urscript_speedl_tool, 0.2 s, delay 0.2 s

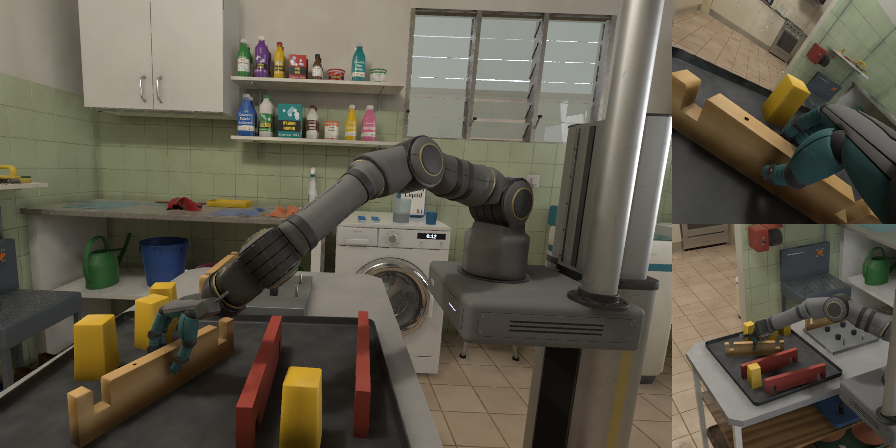R -227 275 481, -26 96 -10, -86 -19 47, 23, tips 13 22 105, 19 58 106, 3 58 106. Base. Camera 325, 1 15 99, 100 -4 0

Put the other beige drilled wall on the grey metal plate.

speedl(in_tool([0.000, 0.000, 0.000, 0.00, 0.00, 0.00]), a=5)
rq_move(254)
set_thumb([-0.001, 0.025, -0.005])
set_index([0.000, -0.005, 0.000])
set_middle([0.000, -0.006, -0.001])
set_base([0.000, 0.000, 0.00])
